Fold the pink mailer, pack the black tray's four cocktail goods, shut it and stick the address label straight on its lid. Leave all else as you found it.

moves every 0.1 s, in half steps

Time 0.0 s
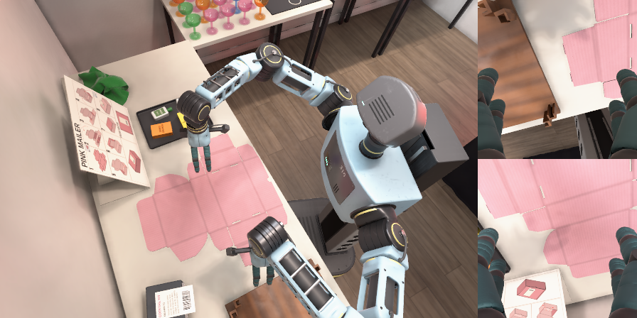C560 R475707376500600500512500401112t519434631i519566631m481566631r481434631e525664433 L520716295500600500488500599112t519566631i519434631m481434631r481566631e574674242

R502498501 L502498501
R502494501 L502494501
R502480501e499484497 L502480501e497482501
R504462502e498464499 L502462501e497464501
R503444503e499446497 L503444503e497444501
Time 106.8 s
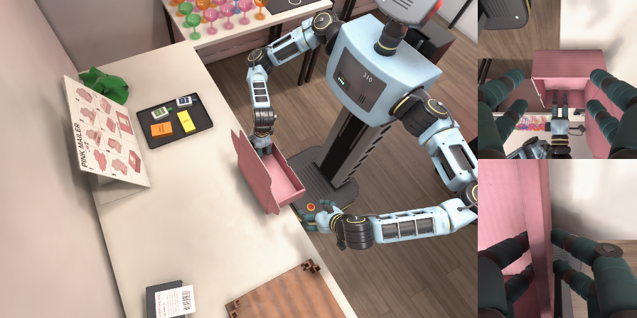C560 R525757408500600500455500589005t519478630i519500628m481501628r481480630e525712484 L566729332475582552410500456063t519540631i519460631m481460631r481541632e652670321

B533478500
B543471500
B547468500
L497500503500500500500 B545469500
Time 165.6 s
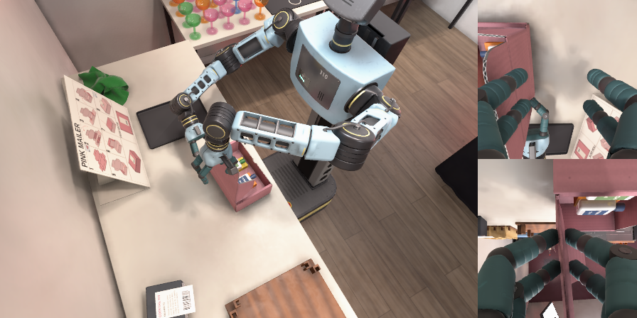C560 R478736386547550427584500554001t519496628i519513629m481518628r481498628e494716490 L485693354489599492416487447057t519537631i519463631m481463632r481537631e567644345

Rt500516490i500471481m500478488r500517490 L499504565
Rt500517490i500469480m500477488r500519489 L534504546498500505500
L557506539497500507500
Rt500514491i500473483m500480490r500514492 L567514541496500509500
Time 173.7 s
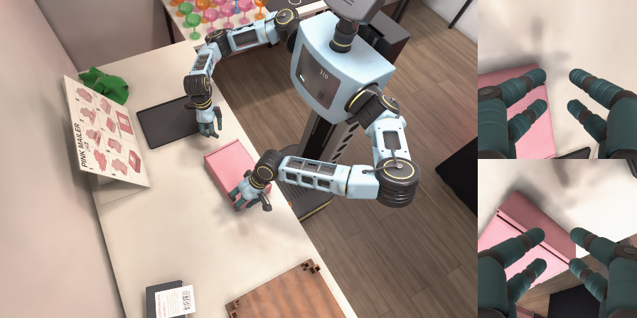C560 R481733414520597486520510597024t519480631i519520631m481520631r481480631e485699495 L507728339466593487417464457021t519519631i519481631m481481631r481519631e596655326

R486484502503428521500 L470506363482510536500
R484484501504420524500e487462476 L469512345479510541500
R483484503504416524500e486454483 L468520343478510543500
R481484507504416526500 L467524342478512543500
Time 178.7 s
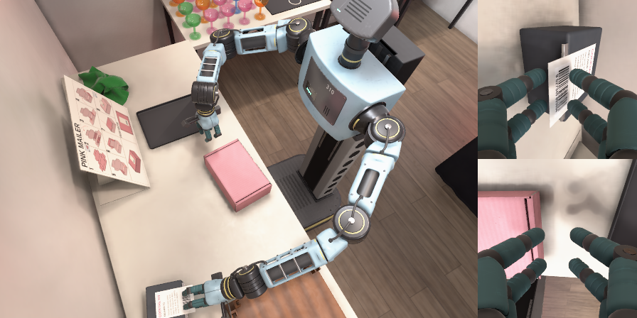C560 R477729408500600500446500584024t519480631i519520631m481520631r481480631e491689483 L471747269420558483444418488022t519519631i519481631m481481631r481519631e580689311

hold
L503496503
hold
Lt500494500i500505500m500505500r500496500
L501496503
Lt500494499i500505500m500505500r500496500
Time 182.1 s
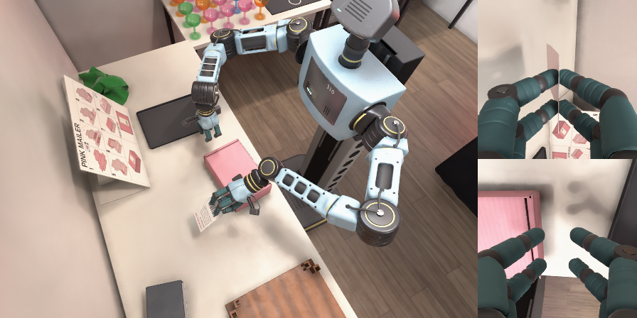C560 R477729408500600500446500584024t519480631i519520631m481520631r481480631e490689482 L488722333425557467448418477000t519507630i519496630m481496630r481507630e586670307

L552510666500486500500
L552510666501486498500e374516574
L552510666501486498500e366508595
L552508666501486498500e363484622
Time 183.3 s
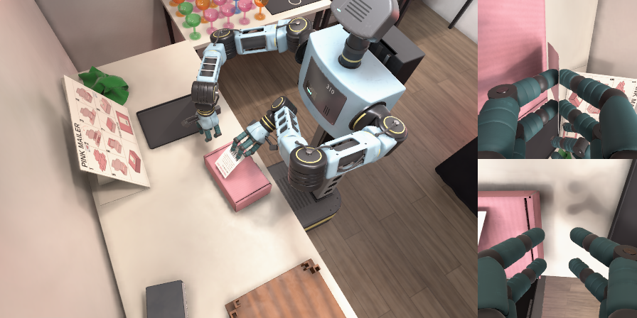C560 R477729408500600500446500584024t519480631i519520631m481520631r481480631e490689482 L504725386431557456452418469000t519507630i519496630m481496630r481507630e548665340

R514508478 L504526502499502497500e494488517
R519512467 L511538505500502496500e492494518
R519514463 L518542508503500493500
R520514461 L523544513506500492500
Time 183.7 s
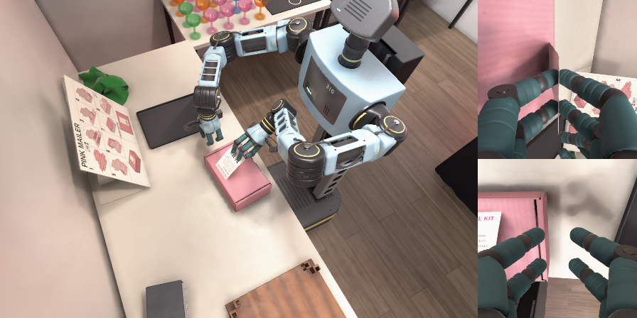C560 R478730405500600500446500584024t519480631i519520631m481520631r481480631e491689479 L504730386431558456451419469000t519507630i519496630m481496630r481507630e547665343

R519514463 L525546513507500490500
R515510472 L523548513508500488500t500488494i500515492m500515492
L521548512508500486500
L516534509
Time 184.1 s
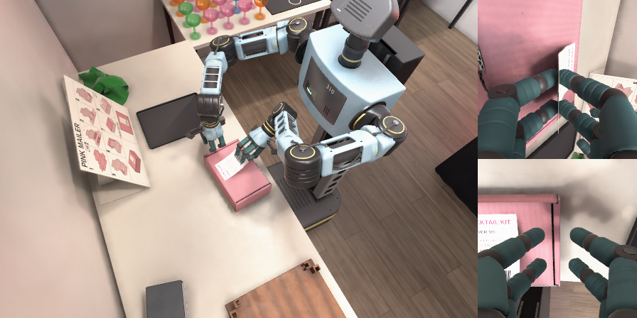C560 R481732400500600500446500584024t519480631i519520631m481520631r481480631e491690474 L508737388435563458446423466000t519507630i519496630m481496630r481507630e546669343

L510520507505500494500
hold
R504498502
hold
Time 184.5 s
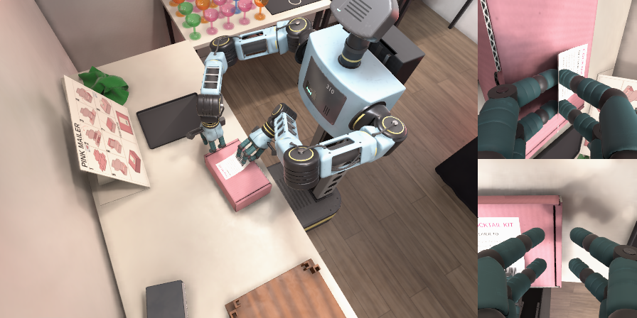C560 R481732399500600500446500584024t519480631i519520631m481520631r481480631e491690474 L509741389437567460443426464000t519507630i519496630m481496630r481507630e546671343

hold
hold
L503498499
R503498499 L503498497
hold
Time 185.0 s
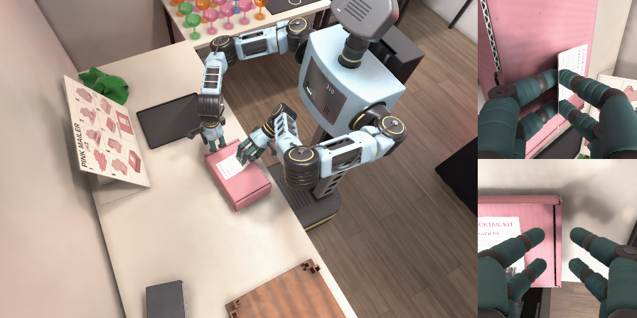C560 R481732399500600500446500584024t519480631i519520631m481520631r481480631e491690474 L509741389437567460443426464000t519507630i519496630m481496630r481507630e546671343

hold
hold
R525510465 Lt500493497i500508496m500508496r500490495
R546522433 L501500498500498500500t501500500i500499500m500501500r500501500
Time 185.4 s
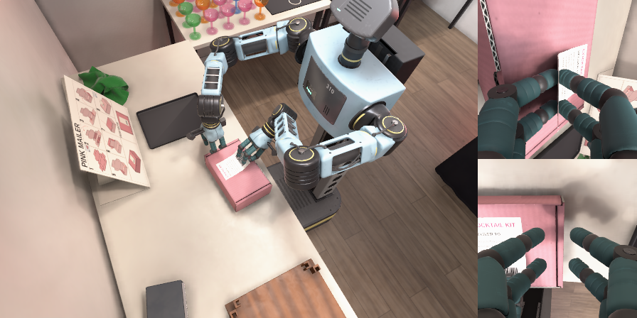C560 R482733397500600500446500584024t519480631i519520631m481520631r481480631e491690473 L509741389437567460443426464000t519507630i519495630m481495630r481507630e546671343

R564532404 Lt500502500i500498500m500498500r500502500
R569536397 Lt500504500i500496500m500496500r500504500
R559542415 Lt500508500i500491500m500491500r500507500
R543548438 Li500489500m500490500
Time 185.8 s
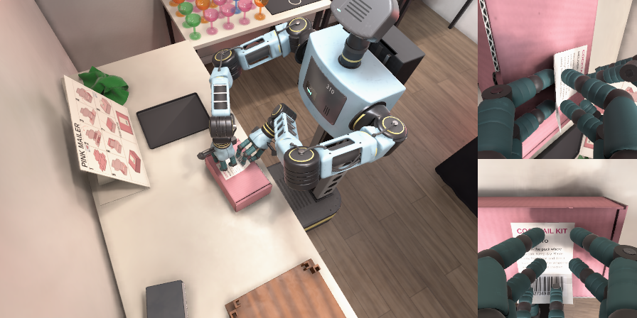C560 R491738384500600501446500584024t519480631i519520631m481520631r481480631e494692459 L509741389438567460444426464004t519511630i519491630m481491630r481511630e546671343

R527546466 Lt500505501i500489501m500493501
R514540484 Li500492501
Li500494501
R502516501 L504498502
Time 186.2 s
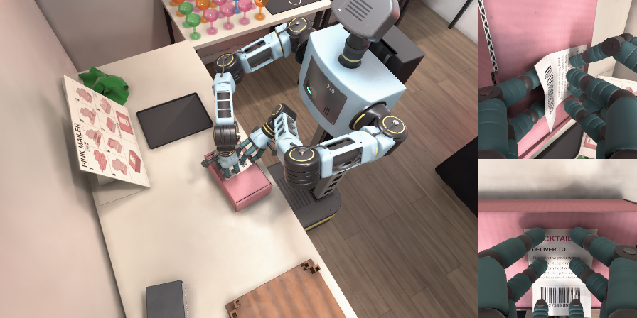C560 R494743379500600500446500584023t519481631i519520631m481521631r481481631e496694455 L509741389438567459444426464019t519516631i519481631m481484631r481515631e546671343

Rt500499500 L511498505501500498500i500498501
L517498510502500495500i500499500
Rr500497500 L527496517508500486500i500501500
Rt500498501m500499501r500497501 L535492525514500478500i500503500
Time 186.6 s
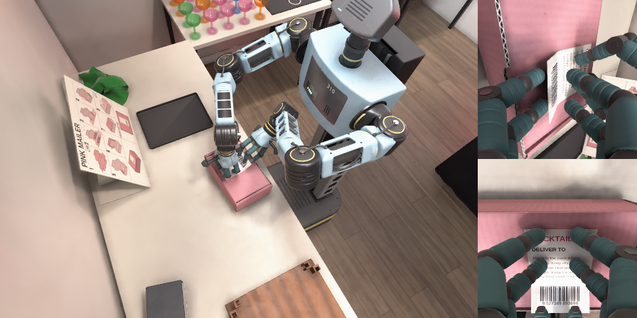C560 R494744379499600500446500584023t519481631i519520631m481521631r481481630e496694455 L512741391440570461441429462020t519516631i519480631m481483631r481515631e546671343

L535490534521500468500i500504500
R504514502m500499501 L538484546527500460500
R511512505r500497501 L540468562532500453500
R521510512500500500500i500500501m500499501e500510504 L544450573533500451500e500498500
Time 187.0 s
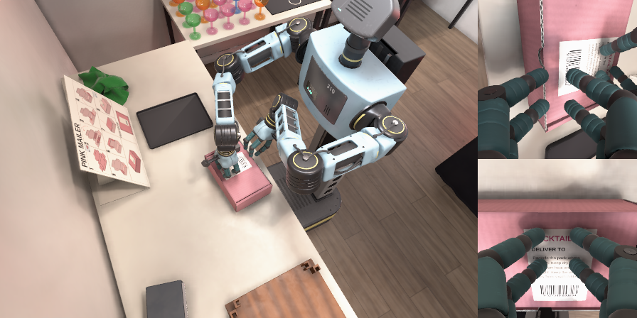C560 R494744379499600500446500584023t519480631i519520631m481520631r481481631e496694455 L518739397454584470429445455016t519516631i519484631m481484631r481515631e548672340

R533510519e498514519 L548434579528500458500
R541510525499500502500m500499501r500497501e498518523 L551428576521500468500
R544512529 L540444556514500480500
R543512531499500502500 L525466531
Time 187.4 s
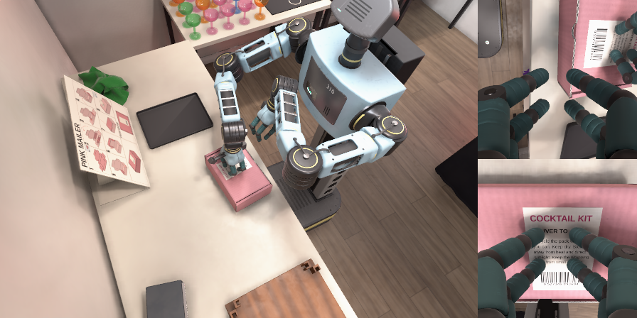C560 R500744382498600499446500584023t519480631i519519631m481518631r481479631e495696458 L526728409473595482421467449016t519516631i519484631m481484631r481515631e546670343

R541510530m500502501
R540510527500500500500
R540510527500500500500
R539508526499500502500i500502500m500503500r500499500
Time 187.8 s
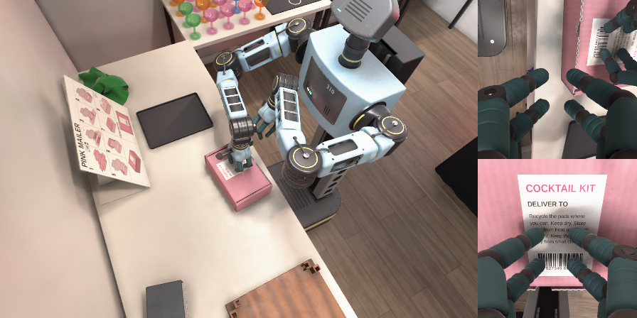C560 R505744386497600498446500584024t519479631i519519631m481518631r481479631e495697462 L526728410474595483420469448016t519516631i519484631m481484631r481515631e546670344

R529498522
R518486515m500504500r500500501
R507484508
Ri500499500m500501500r500501500
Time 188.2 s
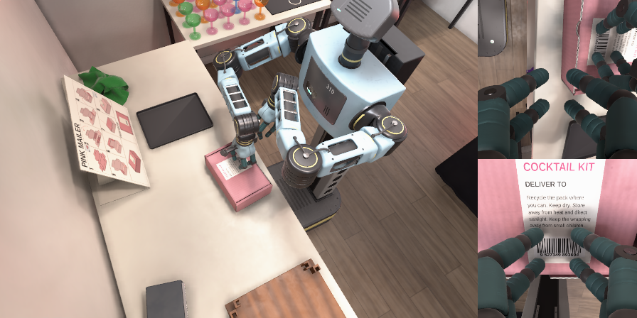C560 R508743388496600498446500584026t519479632i519521631m481521631r481479632e495698464 L526728410474595483420469448016t519516631i519484631m481484631r481515631e546670344

Rt500501500i500499500m500499500
Rr500501499
R502498501
hold
R492484507t500489500i500511500m500511500r500489500 L505494498t500512500i500488500m500489500r500512501
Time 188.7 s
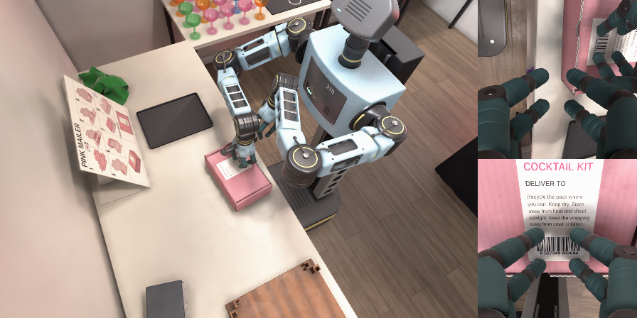C560 R508742388497600498446500584024t519480632i519520631m481520631r481479631e495697464 L526727410474595483420469448017t519516631i519484631m481483631r481516631e546670344

R476460518t500477500i500523500m500523500r500477500 L510486493t500524500i500476500m500477500r500524501
R457440536501502498500t500469500i500531500m500531500r500469500e479454537 L514476489t500533500i500466500m500466500r500534501
R443430558t500477499e475444555 L517472488t500526499i500472499m500472499r500528499
R435428576t500488499e477444575 L519468487t500515499i500483499r500518499
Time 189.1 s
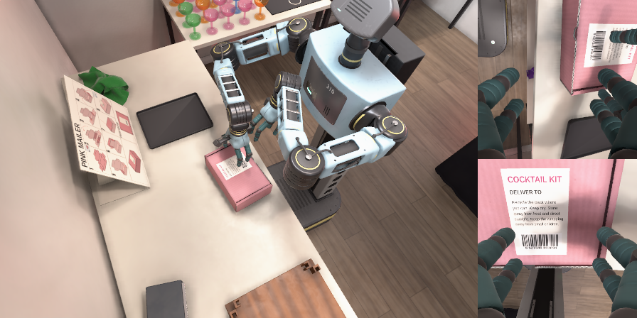C560 R501733394497600498447500585084t519449632i519549632m481549632r481451632e492692468 L528724408474595483420469448082t519550631i519452632m481452632r481548632e547669342

R429432588503500497500e481440586 L518468489
R426432594e488446589 L516474490
R426434596504500495500e494448590 L510484492
R438444582e501468571 L506492496
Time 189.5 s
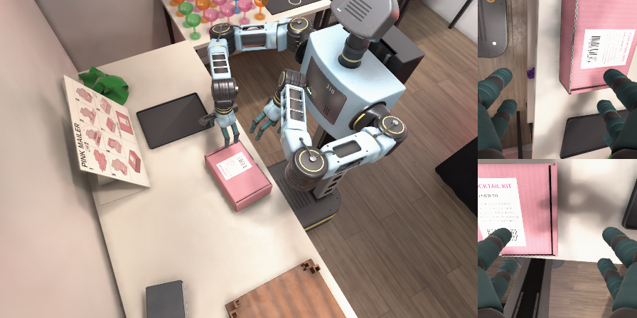C560 R490723409499600499447500585089t519447631i519552631m481553631r481447631e490684482 L530720407474595483420469448089t519553631i519448631m481447631r481553631e548667340

R461464552e502478545
Re502492521
hold
R502498501
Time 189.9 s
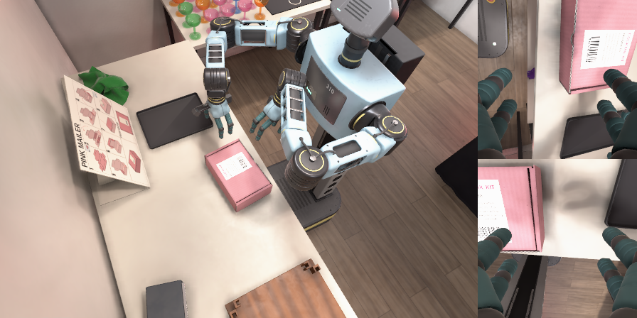C560 R486720414500600500447500585089t519447631i519552631m481553631r481447631e490681488 L530720407474595483420469448089t519553631i519448631m481447631r481553631e548667340

hold
hold
hold
hold
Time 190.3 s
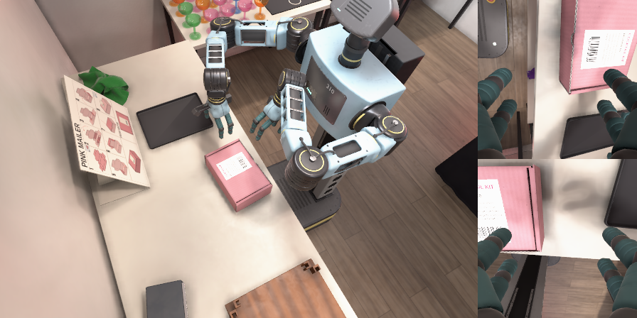C560 R486720414500600500447500585089t519447631i519552631m481553631r481447631e490681488 L530720407474595483420469448089t519553631i519448631m481447631r481553631e548667340

hold
hold
hold
hold
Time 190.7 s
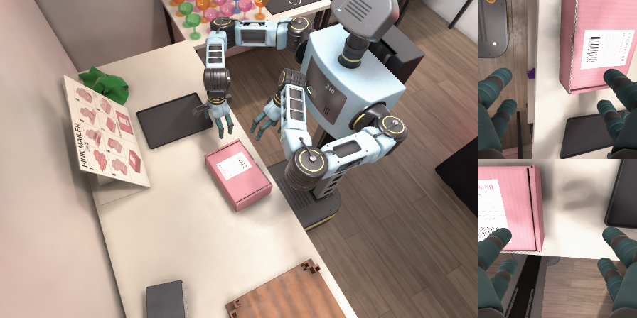C560 R486720414500600500447500585089t519447631i519552631m481553631r481447631e490681488 L530720407474595483420469448089t519553631i519448631m481447631r481553631e548667340

done
